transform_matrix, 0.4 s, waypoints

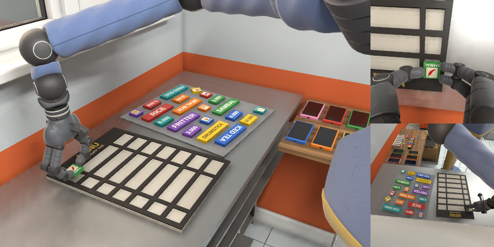R 551 -714 43, -6 0 -100, 71 70 -5, 32, tips 0 -28 159, 15 26 160, -15 26 160. Base. Camera 494 177 661, -26 -83 -49, -95 30 0
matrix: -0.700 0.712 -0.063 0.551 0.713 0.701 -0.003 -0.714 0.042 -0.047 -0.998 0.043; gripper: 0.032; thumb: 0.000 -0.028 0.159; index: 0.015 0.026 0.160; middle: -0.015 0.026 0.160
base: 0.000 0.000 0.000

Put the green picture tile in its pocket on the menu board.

matrix: -0.699 0.712 -0.062 0.549 0.714 0.700 -0.004 -0.713 0.041 -0.047 -0.998 0.042; gripper: 0.017; thumb: 0.000 -0.022 0.156; index: 0.015 0.021 0.158; middle: -0.015 0.021 0.158
